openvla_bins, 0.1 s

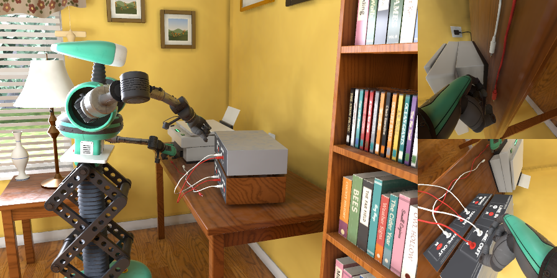R -3 14 1606, 66 75 -1, 2 0 100, 12, tips 17 28 106, 18 66 107, 6 44 75, -10 40 66, -22 39 60. L -238 120 2193, -16 47 87, -98 6 -21, 10, tips 18 -29 106, 18 -65 108, 6 -44 74, -10 -40 66, -21 -39 60. Base. Camera 1380, 0 -98 -22

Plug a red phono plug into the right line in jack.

128 128 128 128 128 128 32 128 128 128 128 128 128 128 128 128 128 128 128 128 128 128 131 130 130 128 128 128 28 128 128 128 128 128 128 128 128 128 128 128 128 128 128 128 128 128 128
